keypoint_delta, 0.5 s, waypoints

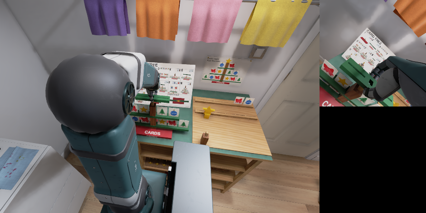R -37 525 556, 0 100 1, 15 -1 99, 29, tips 14 25 124, 21 68 125, 4 69 125. Base. Head -80 47. Camera 1650, 0 73 68, 100 0 0

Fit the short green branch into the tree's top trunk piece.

R499505498501500517497499488t502519495i500488497m500493498
